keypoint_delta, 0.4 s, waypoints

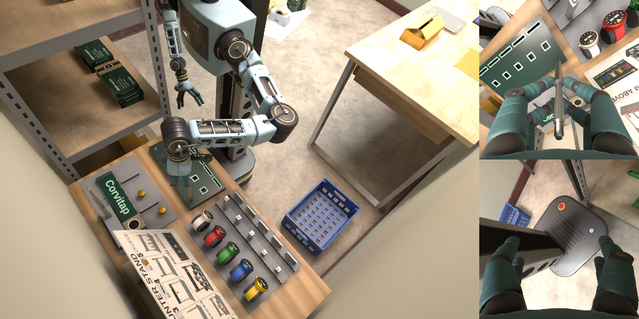R -155 1289 1140, 30 79 -53, -88 45 16, 112, tips 19 -66 131, 19 66 131, -19 66 131, -19 -66 131. L -101 831 439, 0 100 0, 3 0 -100, 9, tips 19 12 131, 19 -13 130, -19 -6 128, -19 6 127. Base. Camera 1880, 8 85 52, 100 -9 0

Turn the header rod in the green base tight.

R500500500500500500500500500t500500500i500500500m500500500r500500500 L508500515483500518517499484t500491496i500514494m500507497r500493497 B500500500
